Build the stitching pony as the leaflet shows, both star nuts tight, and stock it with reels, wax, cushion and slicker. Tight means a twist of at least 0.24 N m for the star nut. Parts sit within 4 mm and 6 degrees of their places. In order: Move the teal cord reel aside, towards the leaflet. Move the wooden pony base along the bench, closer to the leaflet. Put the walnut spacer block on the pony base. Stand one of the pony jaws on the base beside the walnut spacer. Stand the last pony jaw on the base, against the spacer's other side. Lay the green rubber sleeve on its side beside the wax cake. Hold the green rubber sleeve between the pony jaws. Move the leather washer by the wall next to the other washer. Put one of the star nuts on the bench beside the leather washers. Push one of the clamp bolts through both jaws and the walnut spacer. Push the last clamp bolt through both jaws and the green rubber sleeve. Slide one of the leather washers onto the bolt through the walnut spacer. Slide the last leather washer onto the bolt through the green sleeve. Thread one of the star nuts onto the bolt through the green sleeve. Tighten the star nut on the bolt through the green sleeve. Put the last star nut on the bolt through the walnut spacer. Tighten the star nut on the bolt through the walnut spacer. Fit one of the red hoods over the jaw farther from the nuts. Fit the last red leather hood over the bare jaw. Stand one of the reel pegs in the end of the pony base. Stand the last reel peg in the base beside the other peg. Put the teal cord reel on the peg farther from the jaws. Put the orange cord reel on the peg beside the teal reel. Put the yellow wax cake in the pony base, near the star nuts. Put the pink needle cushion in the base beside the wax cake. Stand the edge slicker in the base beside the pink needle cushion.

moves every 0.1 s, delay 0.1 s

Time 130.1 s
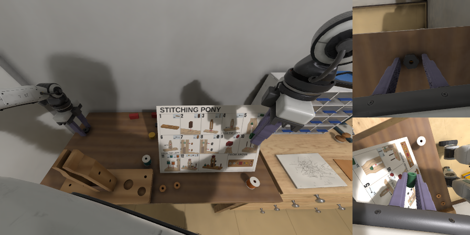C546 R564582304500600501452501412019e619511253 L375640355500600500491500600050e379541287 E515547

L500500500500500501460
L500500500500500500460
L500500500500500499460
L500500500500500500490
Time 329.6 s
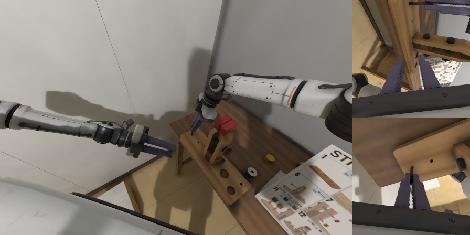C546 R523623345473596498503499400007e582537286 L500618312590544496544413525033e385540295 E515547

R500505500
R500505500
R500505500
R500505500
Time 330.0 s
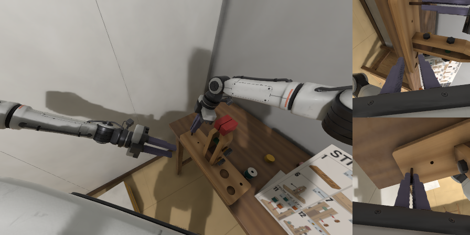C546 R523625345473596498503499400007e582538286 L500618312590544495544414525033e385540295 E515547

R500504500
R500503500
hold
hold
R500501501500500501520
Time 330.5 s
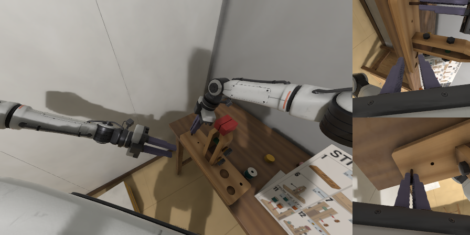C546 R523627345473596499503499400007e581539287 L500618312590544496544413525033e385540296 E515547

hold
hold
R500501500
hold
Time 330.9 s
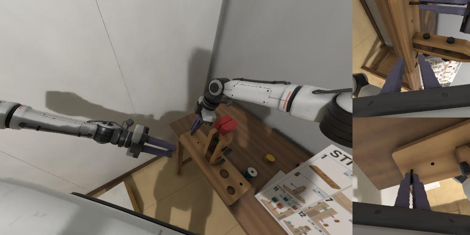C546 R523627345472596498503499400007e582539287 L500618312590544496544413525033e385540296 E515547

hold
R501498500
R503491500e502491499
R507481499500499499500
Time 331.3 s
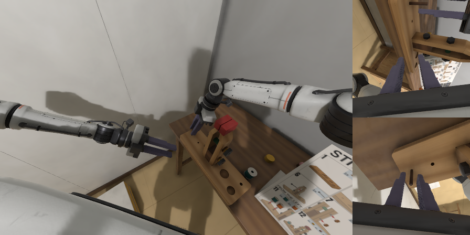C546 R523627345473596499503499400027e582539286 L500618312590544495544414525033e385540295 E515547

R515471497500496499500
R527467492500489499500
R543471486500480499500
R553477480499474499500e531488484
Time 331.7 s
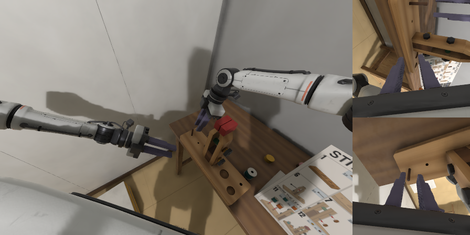C546 R530616343474597497511500401027e588533284 L500619312590544495544413525033e386540296 E515547

R557480477499472499500e530489483
R557482475499473499500e530491481
R556485474499477499500e530493479
R556488472498480499500e530495476
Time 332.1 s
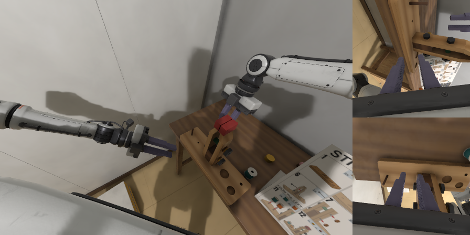C546 R554606334479597488549500413027e602527276 L500618312590544495544414525033e386540295 E515547

R557491470498484499500e531494471
R556494468499487500500
R554496466499490500500
R554498465498492500500
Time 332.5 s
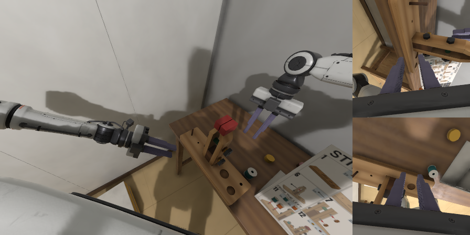C546 R579602321483597482569499428027e617525263 L500618312590544495544413525033e386540295 E515547

R554499466498493500500e523499465
R553499466498493500500
R553498466499493500500
R553498466499493500500
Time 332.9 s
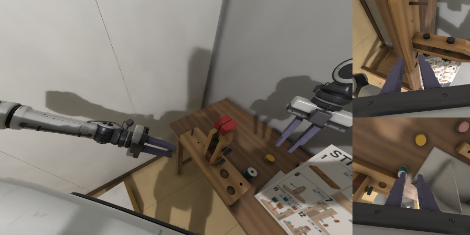C546 R603601306484596479577498436027e628526247 L500618312590544495544413525033e386540295 E515547

R553499465499493500500
R552502464499494500500e510503469
R550505462498495500500
R548507461499495499500
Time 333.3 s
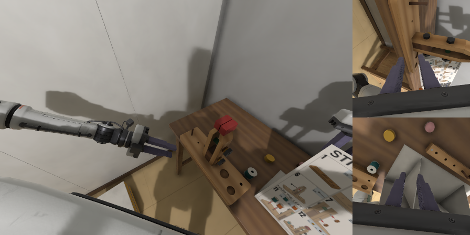C546 R626601290486596477583499444027e634528231 L500618312590544495544413525033e385540295 E515547

R546511459499496499500
R543515457499497500500
R540518456499497500500
R536520458
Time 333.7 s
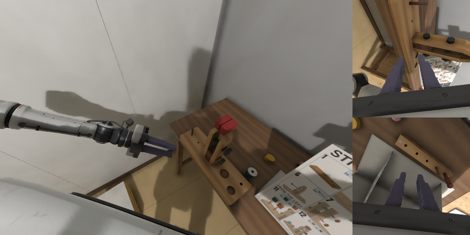C546 R647605272487596475586499450027e637532216 L500618312590544495544413525033e385540295 E515547

R530523464499498499500
R521524475
R510520489
R503513497
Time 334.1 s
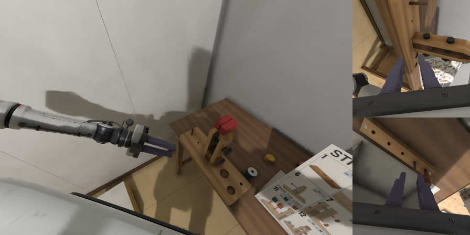C546 R660615256487596474588498452027e637537207 L500618312590544496544413525033e385540295 E515547

hold
hold
R500500501
hold
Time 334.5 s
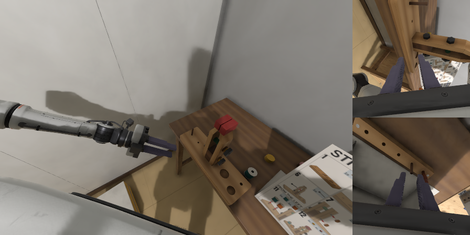C546 R661618256488596474588498452027e637537207 L500618312590544496544413525033e385540295 E515547

R500502500
R500505500
R500510501e499498504
R501517501501500501500e500498506
R501519501
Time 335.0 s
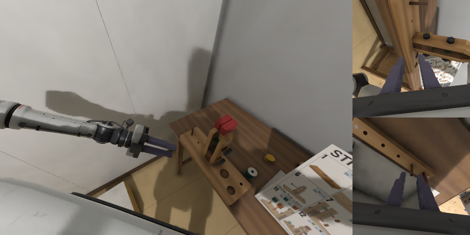C546 R661621256488596474588498452027e637537208 L500618312590544496544414525033e385540295 E515547

R500516500500500500500
R500510500
hold
R500501500
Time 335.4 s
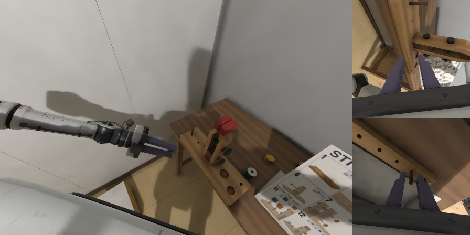C546 R661628256487596474588499452027e637538210 L500619312590544496544414525033e386540295 E515547

hold
hold
R500500500500500500474
hold
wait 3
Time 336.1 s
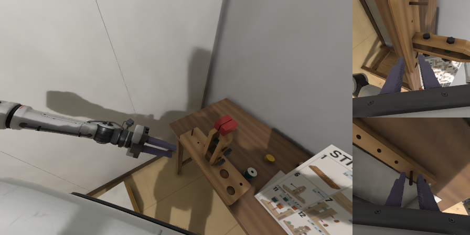C546 R661629256487596474588499452023e637538210 L500618312590544495544413525033e386540296 E515547

hold
R500500500
hold
R500498500
R500492500
R500483500
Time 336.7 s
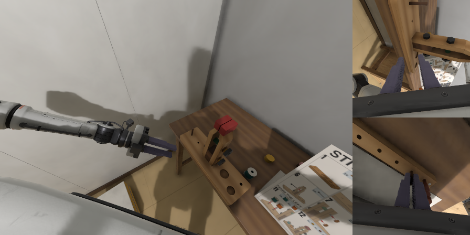C546 R661628256487596474588499452007e637538210 L500618312590544495544414525033e386540295 E515547

R500473501
R496467507
R486467522500500500500
R476470535500500500500
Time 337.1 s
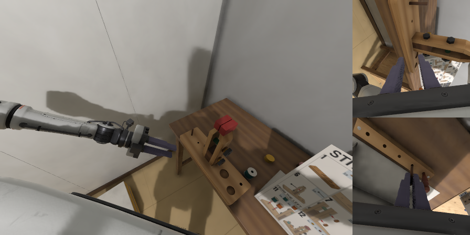C546 R660617257488596475588499452007e637537208 L500618312590544496544413525033e385540296 E515547

R469475544501500500500
R464480546e497485531
R460484544
R456488542
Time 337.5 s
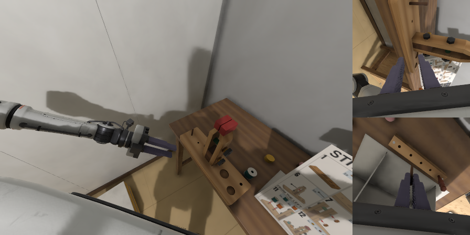C546 R647606275488596476588499452007e636532219 L500618312590544496544414525033e386540296 E515547

R451493538501500501500
R448496535
R447498532e490493530
R446499532e487492533
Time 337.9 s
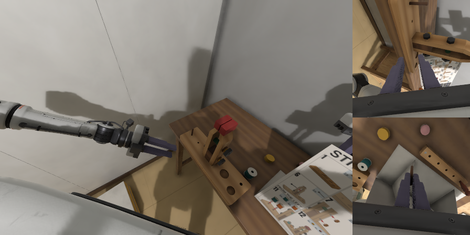C546 R626602292488596476588499452007e633528234 L500618312590544496544414525033e385540296 E515547

R446499532501500500500e485495534
R446499531e482495535
R446500531
R446500531
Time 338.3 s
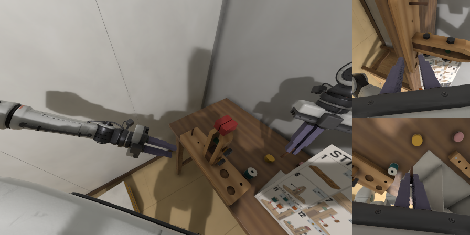C546 R602602306489597476588499452007e626525249 L500618312590544496544414525033e385540295 E515547

R446501530
R444502529e470500533
R443506526e466500533
R443509523e465504530
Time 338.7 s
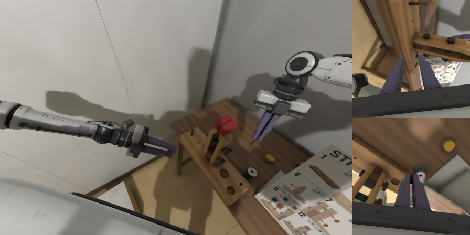C546 R577602319488596476588499452007e613526266 L500618312590544496544414525033e385540295 E515547

R443513520e464507527
R443515518502500501500
R443517515
R446520513
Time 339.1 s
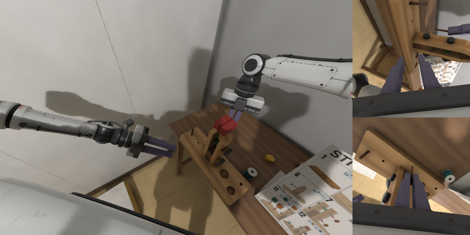C546 R552607328488597477588499452007e597528280 L500618312590544496544414525033e385540295 E515547

R453523511e461515517
R465522508e470513511
R483518504e484511506
R496513501
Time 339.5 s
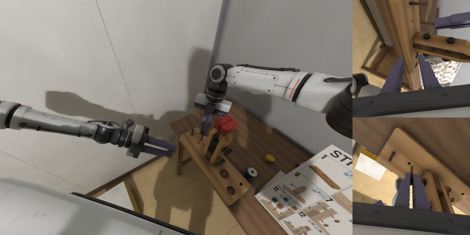C546 R531617333488597477588500452007e580535287 L500618312590544496544414525033e386540295 E515547

R501506500
hold
hold
hold
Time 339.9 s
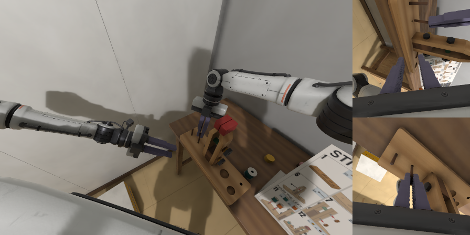C546 R530620333487597478588500452007e579537287 L500618312590544495544413525033e386540296 E515547

R500501500
R500502500499500500500
R500503500498500500500
R500504499
R500505499
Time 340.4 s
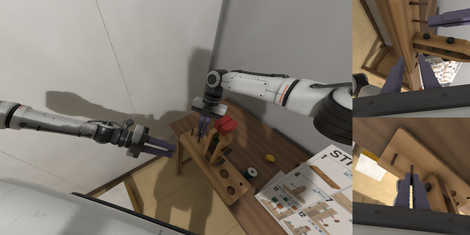C546 R530621333487596476588500452007e578538287 L500618312590544496544413525033e386540295 E515547

R501506500
R501506500
R501506501
R501506501
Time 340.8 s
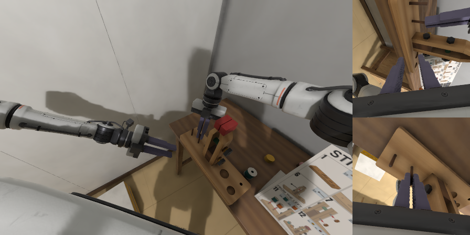C546 R530623333487596476588500452007e578540288 L500618312590544496544413525033e386540296 E515547

R501506501
R501506500
R501506500
R501505501
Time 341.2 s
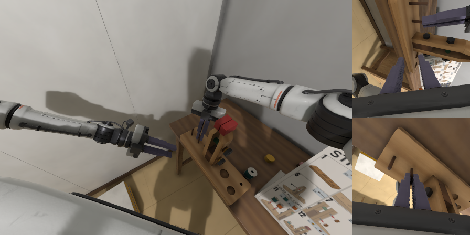C546 R530626333487596476588500452007e578541288 L500618312590544496544413525033e386540295 E515547

R500503501
R500502501
hold
hold
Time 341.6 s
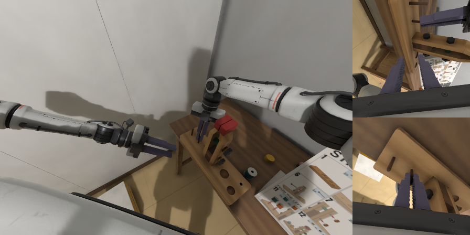C546 R530627333487596476588500452007e577542288 L500618312590544496544413525033e386540296 E515547

R501501501500500500540
R501501501500500500540
R500501500500500499540
R500501500501500499540
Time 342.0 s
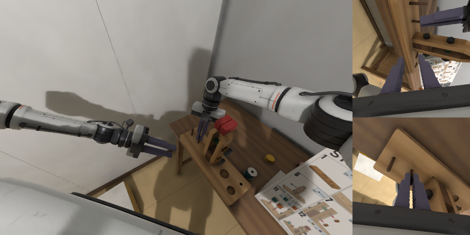C546 R530627333487596475588500452009e577542288 L500618312590544496544413525033e386540296 E515547

R500500500501500500531
hold
R500497501
R500491502
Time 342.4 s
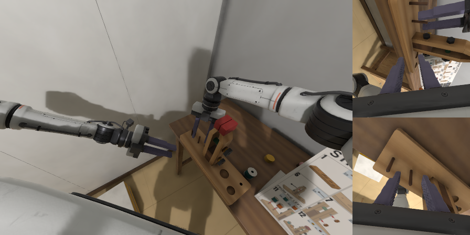C546 R531627333487596476588500452050e577542288 L500618312590544495544414525033e385540296 E515547

R504482504
R513471505500498500500e505483499
R526467502500494500500e514478496
R544474494500490500500
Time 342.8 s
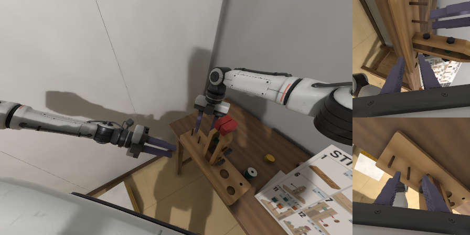C546 R535617335488596476589500455050e579538287 L500619312590544496544413525033e386540295 E515547

R555485485500488500500
R557496476500488500500
R554504469500490500500e547493474
R550511464500493500500e545494470
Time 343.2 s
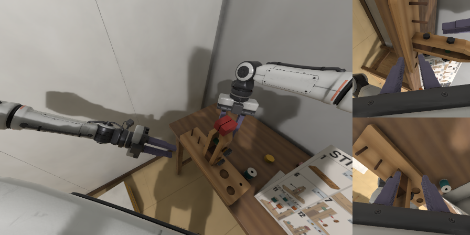C546 R558613327492597476596500471050e596532280 L500619312590544495544413525033e386540296 E515547

R546515460499495499500
R541517455499495499500
R533518453499496500500
R521520456
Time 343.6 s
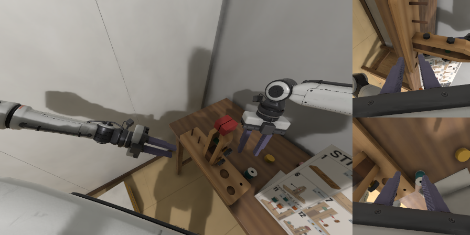C546 R577619308495597475598500479050e615531265 L500618312590544495544413525033e385540295 E515547

R511521466499499500500
R504519483e506505492
R501513496e500502500
R500506501
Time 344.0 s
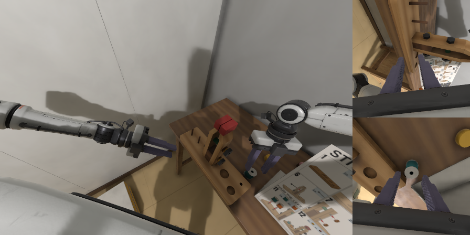C546 R582627296495597475598500480050e624534255 L500618312590544495544413525033e385540296 E515547

hold
hold
R500504500
R500509500
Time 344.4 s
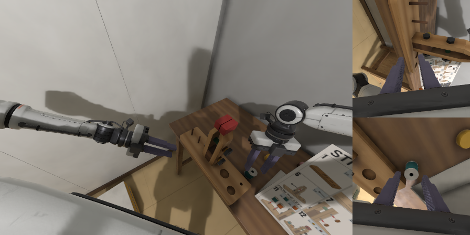C546 R582628297495597474598500480050e623534256 L500618312590544495544413525033e385540295 E515547

R500516499
R500521499
R500519500
R500513500
